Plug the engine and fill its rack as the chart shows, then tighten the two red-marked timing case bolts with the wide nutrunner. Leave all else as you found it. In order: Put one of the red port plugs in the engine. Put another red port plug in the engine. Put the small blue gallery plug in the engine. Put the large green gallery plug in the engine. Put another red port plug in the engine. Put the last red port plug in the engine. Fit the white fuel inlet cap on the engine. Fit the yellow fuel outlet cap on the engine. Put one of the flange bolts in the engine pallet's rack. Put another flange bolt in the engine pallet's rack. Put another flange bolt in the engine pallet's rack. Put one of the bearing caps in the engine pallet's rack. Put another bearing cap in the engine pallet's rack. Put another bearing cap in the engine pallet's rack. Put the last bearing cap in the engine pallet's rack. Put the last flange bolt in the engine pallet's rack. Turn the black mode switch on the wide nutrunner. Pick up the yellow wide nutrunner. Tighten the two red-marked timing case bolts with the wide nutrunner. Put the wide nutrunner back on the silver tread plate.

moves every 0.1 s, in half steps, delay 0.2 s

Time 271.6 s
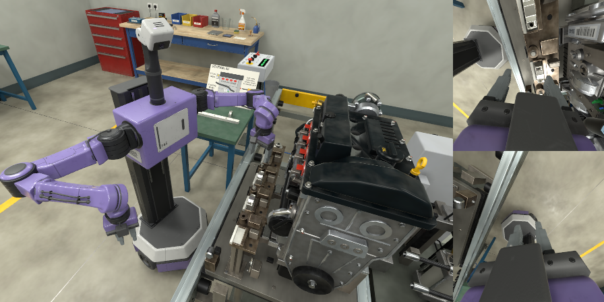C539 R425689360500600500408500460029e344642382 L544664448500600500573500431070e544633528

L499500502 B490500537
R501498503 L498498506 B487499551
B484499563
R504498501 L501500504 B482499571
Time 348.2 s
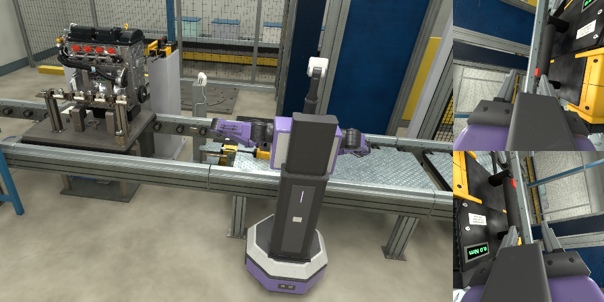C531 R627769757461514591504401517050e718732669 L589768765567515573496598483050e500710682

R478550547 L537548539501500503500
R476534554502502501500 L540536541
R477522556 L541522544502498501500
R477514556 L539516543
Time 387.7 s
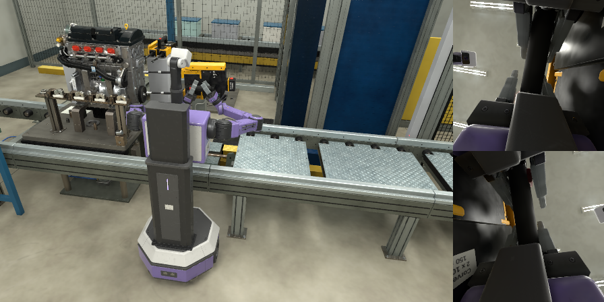C531 R471670759440420504487504401037e555706689 L459670759541411479512483598044e366709724

Re499476506 B498500482
Re499476506 B496500475
Re500478504 L503488480511502505500 B495500468
R497464479e498480503 B494500462
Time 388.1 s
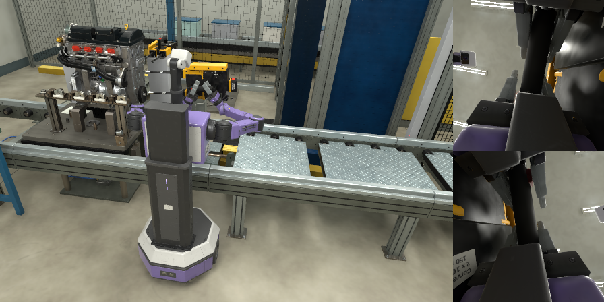C531 R475670758440420506484504401037e556706687 L463670758540411478515483597044e368710725

R495464481523504489500e498480503 L500488481 B493500455
Re497482505 B492500450
Re499480506 B491500444
R494466482e499478506 B490501438
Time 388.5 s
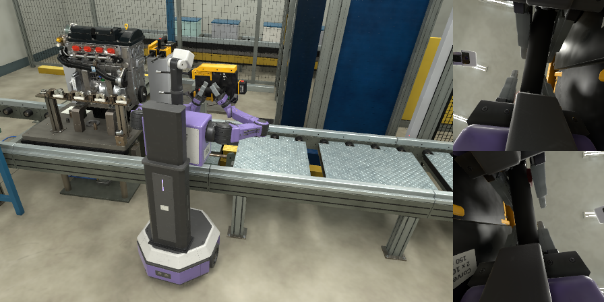C531 R489670751441420513473504404037e561706672 L477670752537411473526482595044e379710730

Re500478507 L497488482 B490501432
R493464481e500480504 B489501428
Re501480506 B488501425
Re501480506 B488501422
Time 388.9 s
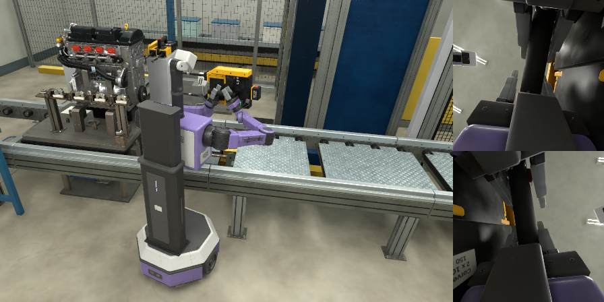C531 R513670734446420525453504412037e567706638 L501670737530411466546482587044e402710737

Re499478509 B488501419
R488464485518502483500e499480509 B487501416
Re501478506 L491488485 B486501413
Re501480506 B486501412
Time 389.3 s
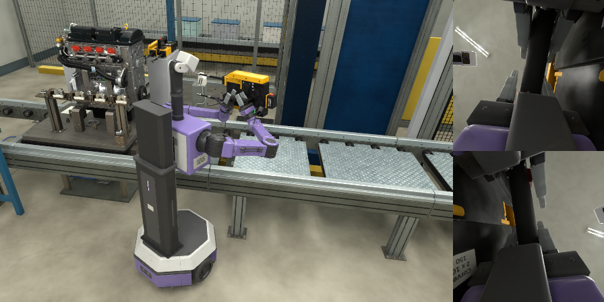C531 R531670713452420536436504423037e566706613 L521670718523411461562482576044e421710738

Re501480506 B486501411
Re501480506 B486501411
Re503480507 B486501411
Re503480507 B487501412
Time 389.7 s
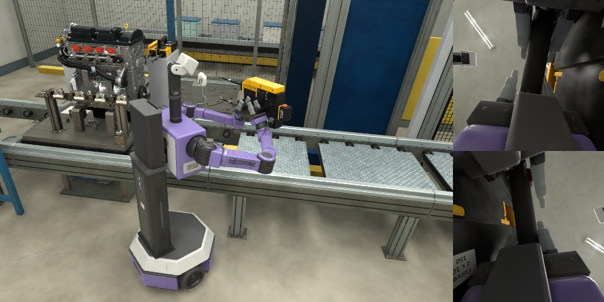C531 R548670682463420546419504441037e556706577 L540670690513411456580483558044e447710735

R481464493509502477500e501482506 B487501414
R482464496e503478507 B487501416
Re504480505 B487501419
B488501422
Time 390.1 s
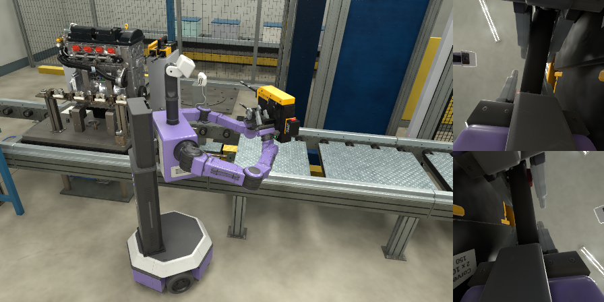C531 R557670644477420555406504466037e533706538 L551670654500411454593483533044e478710721

B488501426
B489501430
B490501434
B491501440
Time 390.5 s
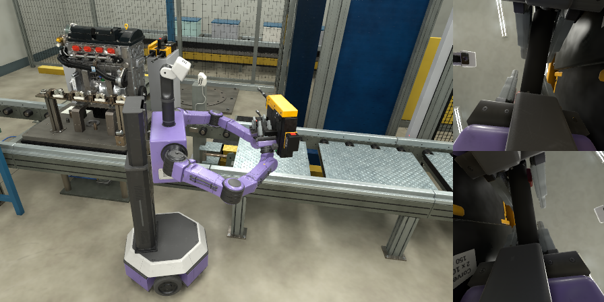C531 R557670618488419558401504485037e515705520 L553670629491411455597483515044e492710710

R481464505499502476500 B491501446
R481464507498502477500 L482488503 B492501452
B494501458
L482486503504500490500 B495501464
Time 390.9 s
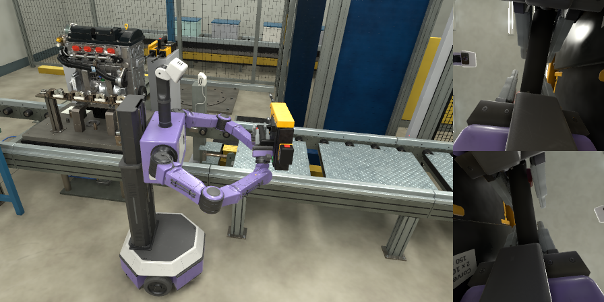C531 R552670595498419559400504502037e494705505 L550670606484411457598483498044e504710697

L483488504 B496501471
B496501478
B498501486
R482462510 B499501492
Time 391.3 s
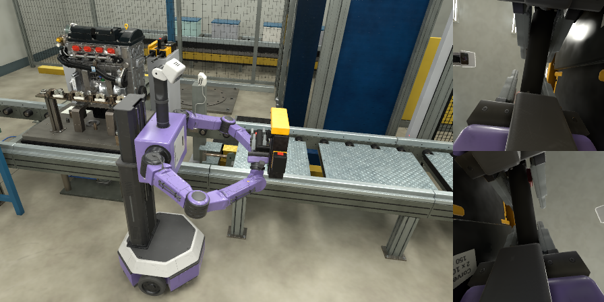C531 R548671581505419558401503513037e478706497 L547670593480411458598483488044e511710686

hold
hold
hold
hold
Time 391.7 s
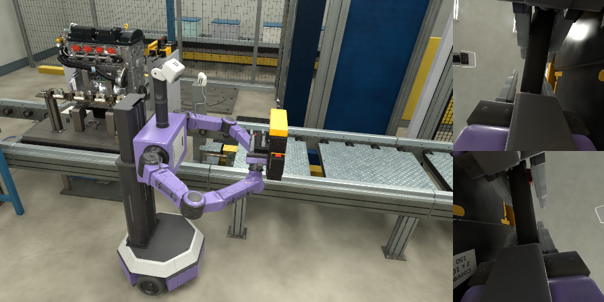C531 R547671580506419558401503514037e476706496 L546670591479411459598483487044e512710685

R488470509505500496500 L486492503499500497500 B501500500
B504500500
L486492503499500497500 B510500499
B518500498
L485486502 B526500496
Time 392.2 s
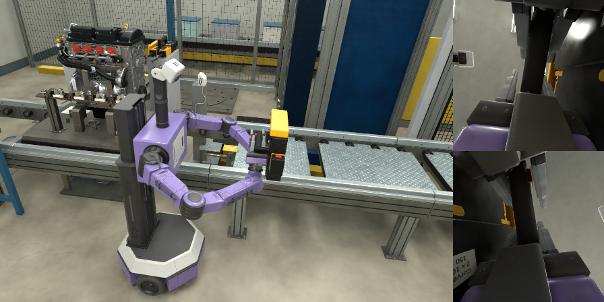C531 R548671580510418557401498515037e477707496 L547671592483411458598487488045e512710686

B532500495
B539499493
B545499493
B552499494
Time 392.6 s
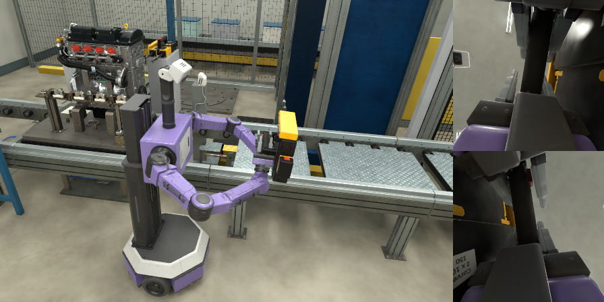C531 R560672579512418556401496514037e490707494 L559671590485411457599490488045e526710685

B557499496
B562499496
B565499496
B569499496
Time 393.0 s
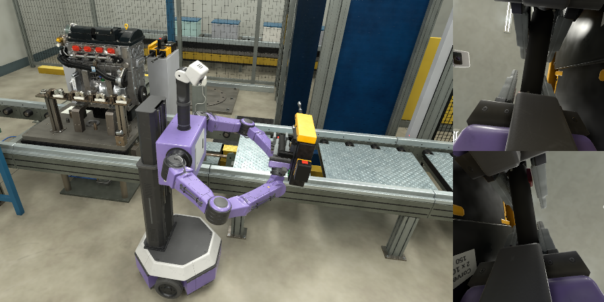C531 R581672573512418556401496516037e511707489 L580671585485411457599489486045e550710680

B572499496
B574499497
B576499497
L482486503 B577500497
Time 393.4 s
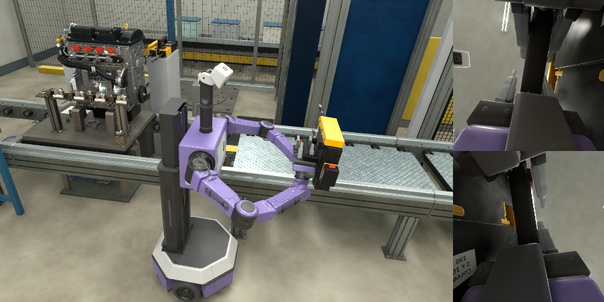C531 R609672566513418556402496517037e538707484 L609671578484411457598489485045e580710674

B577500497
B575500496
B574499495
B572499496
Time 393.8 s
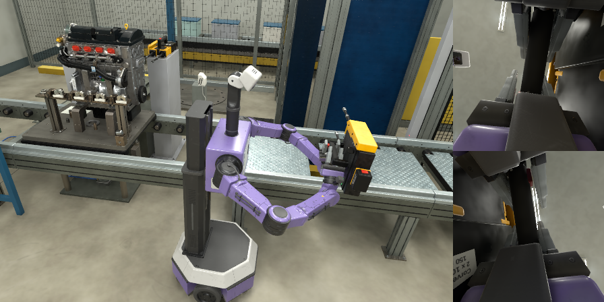C531 R640672559514418555402496518037e568707477 L640671571484411458598489484045e612710667

B569500497
B565500498
B561500497
B556500496
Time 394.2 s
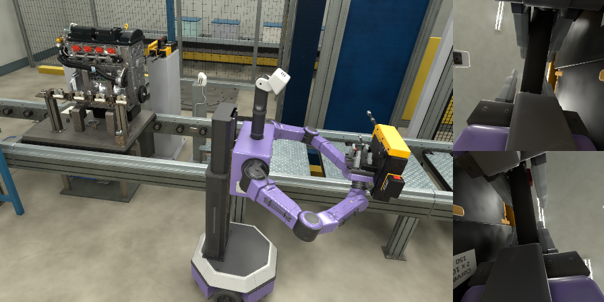C531 R665672552515418555402496519037e589707472 L665671564483411458598490483045e634710662

B551500497
B545500497
B539500497
B532500498
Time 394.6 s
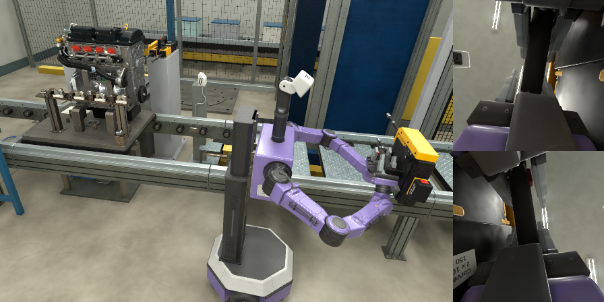C531 R688672547515418555402496520037e611707467 L688671558483411458598490482045e658710656

B525500498
B517500499
B510500500
hold
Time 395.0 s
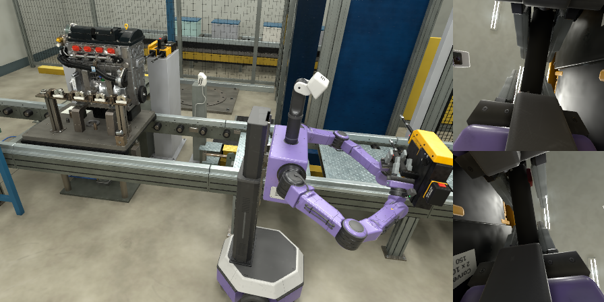C531 R703672543515418555402495521037e625707464 L703671554483411458598490481045e674710652

B502500505
B502500512
B504500520
B506500527
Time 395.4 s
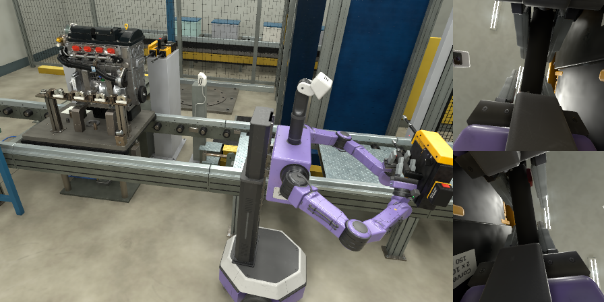C531 R704672543515418555402496521037e627707463 L704671554482411458598489482045e674710652

R484462514 L483486508 B508500533
B509500539
R481460512 B510500545
B512500551
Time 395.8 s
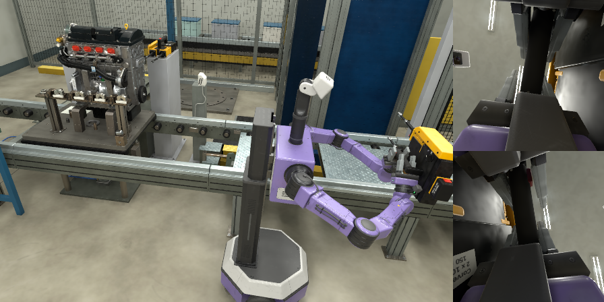C531 R710672553511418556401496512037e641707469 L709671565486411457599489490045e670710661

R481460512498498480500 B513500556
B514501562
L482486503 B516501567
B517501571
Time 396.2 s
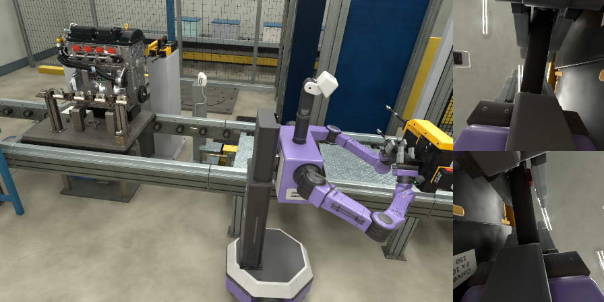C531 R716672570503418557400496500037e657707476 L714671581492411455599489502045e664710671

R479460508501498479500 B518501575
B518501579
B519501582
B520501585
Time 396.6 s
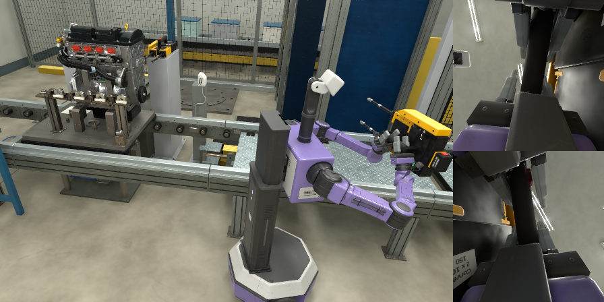C531 R722672598492418556402496479037e684707495 L718671609501411454597489523045e651710686

B521502588
R478460501 B521502589
R477460500507498481500 B521502589
B521502589
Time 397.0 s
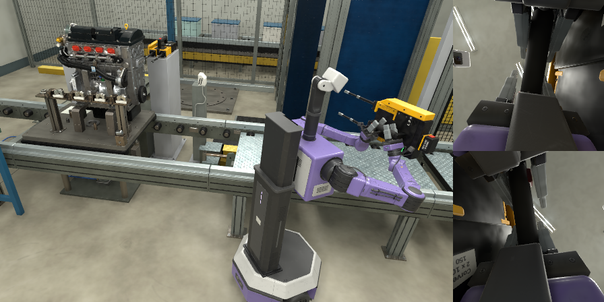C531 R721672637476418552412496453037e715707531 L714671646513411456587489548045e626710704

L481484488 B521502590
B521502589
R479460492512500481500 B521502587
B520502585
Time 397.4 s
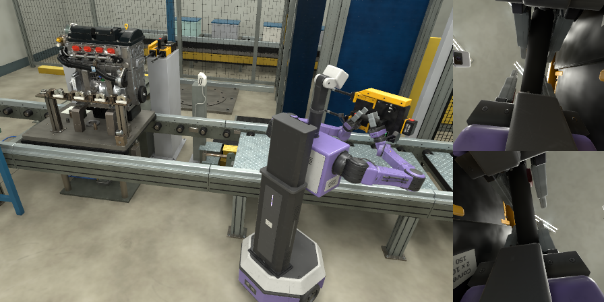C531 R711672672464418544427496432037e732707568 L701671679524411461572489569045e601710712

B519502582
B519502579
B518502576
R485460486519500484500 B517502573
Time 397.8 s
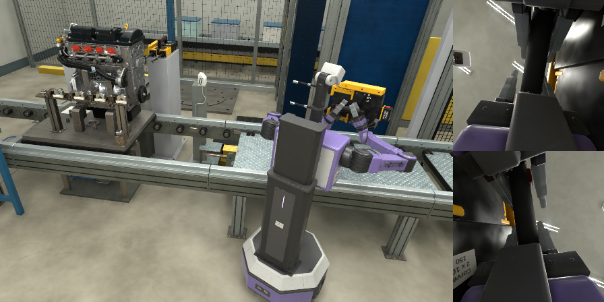C531 R693672701454418534445496416037e738707605 L682671706532411468553489584045e577710714

R486460484522500483500 B516501568
R486460482525500483500 B515501563
R488460481525500483500 L495484481 B514501559
R491462480527502484500 L497484479512502496500 B513501554
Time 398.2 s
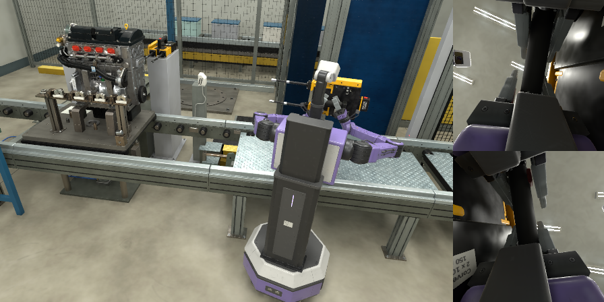C531 R672672722447418523464497407037e737707637 L660671724537411475534488593045e558710711

B511501548
R491464480525502487500 B510501542
L498484480 B508501536
L500484481 B507501528
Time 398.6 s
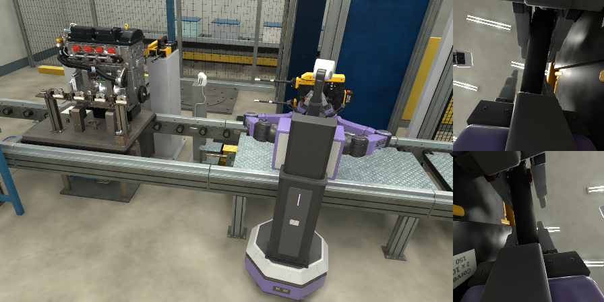C531 R657672734443419514478499402037e733706654 L645671734540411479521487597045e548710708

R495464481523502489500 B505501522
B503501515
L502484482 B502501509
hold
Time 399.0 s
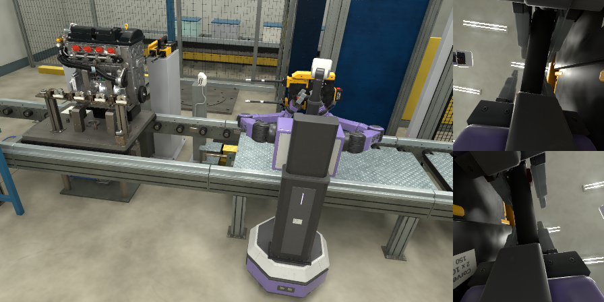C531 R645672740442419509487499401037e729706669 L634671739541410483512487598045e539711704

hold
hold
hold
hold
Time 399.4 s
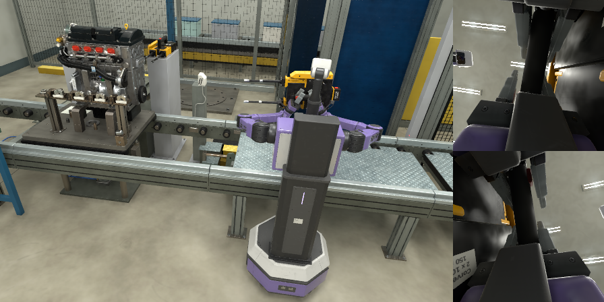C531 R644671740441419508488499401037e729706669 L633671740541410483511487598045e539711704

R488476488519502488500 L493496489502502501500 B500500500
R486482492 L492502490502502504500
R480494497517504487500 L486514496499504506500
R476504501517504487500 L481522500495506511500
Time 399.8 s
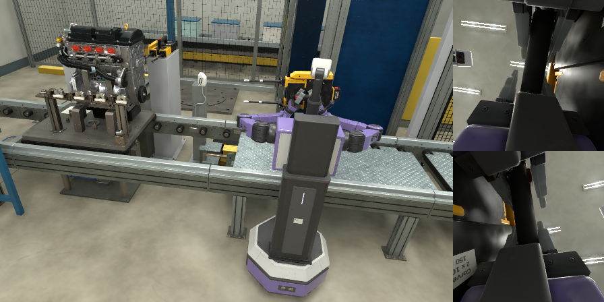C531 R644672741441420509488498401037e729706669 L633672740540410485511488599044e539711704

R470518510507506488500 L474536508485506512500
R466530517498506492500 L469548516474506515500
R464540525488506493500 L467558522467506515500
R464546527484506495500 L467562527464506516500
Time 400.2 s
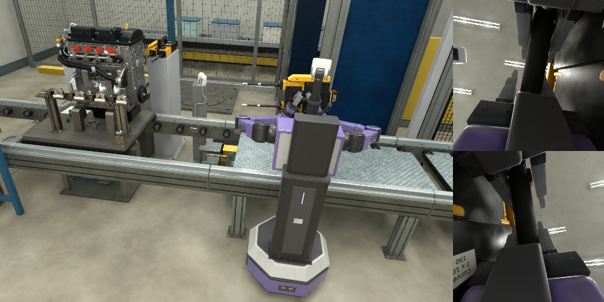C531 R641679744442420517487489402037e727709670 L629679743543410494513499599045e535714702

R463546529483506494500 L467562527464506516500
R464546527483506494500 L466562524464506516500
R463546526483504494500 L465562526463508515500
R463548526484504492500 L465564526463508515500
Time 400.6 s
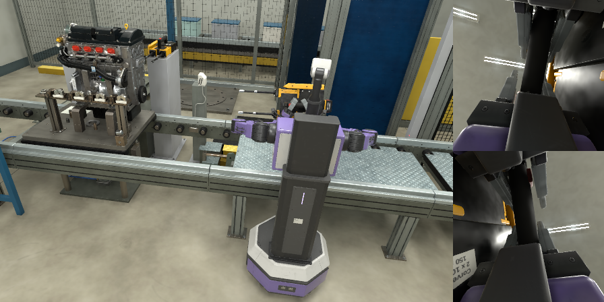C531 R637690750447423535486467406037e724714671 L625689749547413512514521597045e530717699

R464550527483504494500 L467564527463508515500
R464550527483502494500 L467566527463508515500
R464552527482502496500 L467566527463508515500
R464552527480502495500e471522508 L467566527461508514500
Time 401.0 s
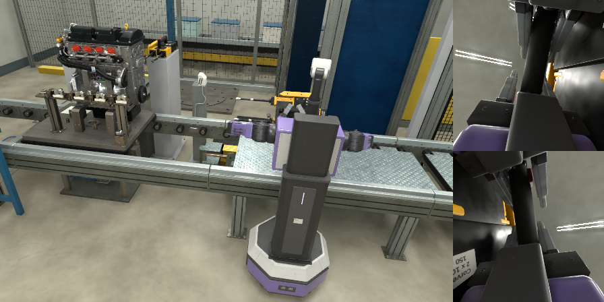C531 R631705756452432555486443419037e719722671 L619704757552422533515547587045e523720694

R464552527480502495500e471520508 L465566526461508514500
R464554527478502494500e470516510 L467568527461508514500
R464556527477502495500e469510512 L465568526461508514500
R465556526477502495500e467510512 L467568527461508514500
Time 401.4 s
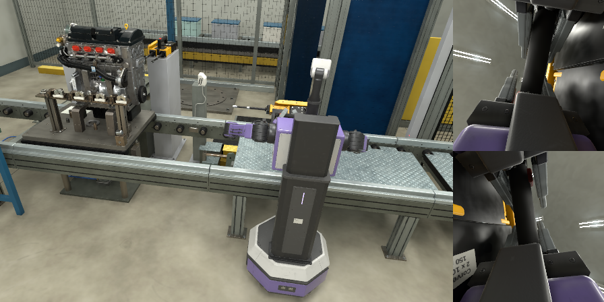C531 R626719762456444570489426434037e714729671 L614717763557434549513567573045e518720691

R465558526476500497500e470506510 L465570526459508512500
R465558526474500496500e468508511 L465570526459508512500
R466560524474500496500e468506511 L467570527459506512500
R469560523474500496500e468506511 L468570525461506514500
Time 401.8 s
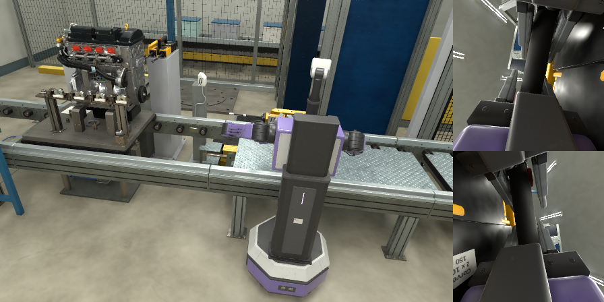C531 R621733767459459582492412452037e708733672 L609731769561451562511583555045e515719689

R475558522476500497500e471504508 L474570524462506512500
R480558521479500496500e473500509 L479568522466506509500
R490556520480500495500e479498508 L487566520471504508500
R496554518483500494500e481498507 L493564519474504508500
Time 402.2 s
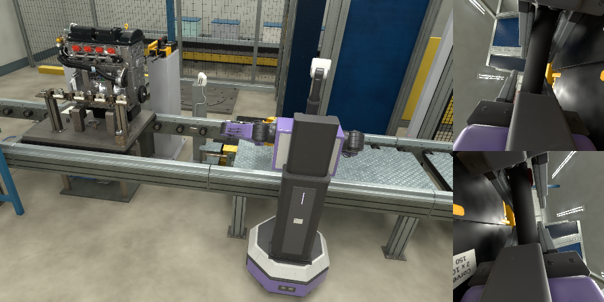C531 R616747772461474589496405471037e701736673 L605744774565468569507593535045e514719689

R501554517484498495500e483500504 L498564518476502509500
R503554518484498495500e482498506 L501564517478502510500
R502554515484498495500e482498506 L499562516479502508500
R502552515484500492500e481498505 L499560516479502508500
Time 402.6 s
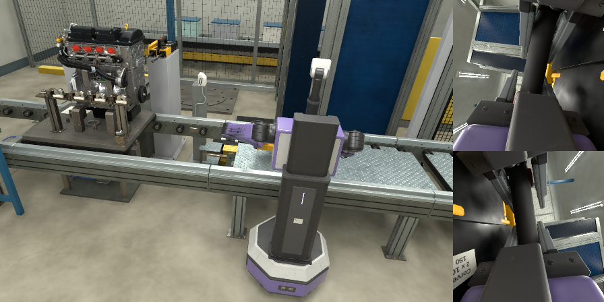C531 R616759776461484591499402482037e697738673 L605757778566480573505597522045e517721690

R503546511485500493500e482498506 L499554513481502507500
R502538508491500492500e483496504 L499546509486502508500
R502528504494500491500 L497536505
R500522500 L497528501494502506500
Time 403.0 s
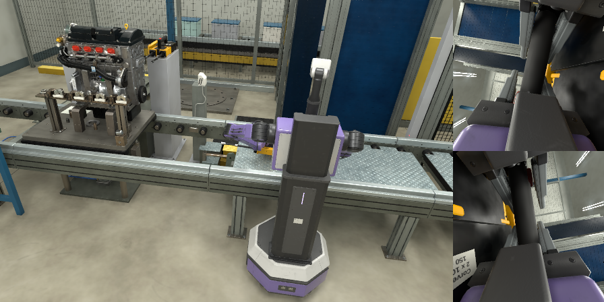C531 R616769778461491592501400490037e693739674 L606767781566488574503599513045e521723691

R501514498 L498520496
R499510497 L496516495498500503500
R500510496 L496514495
R501504494 L496510495
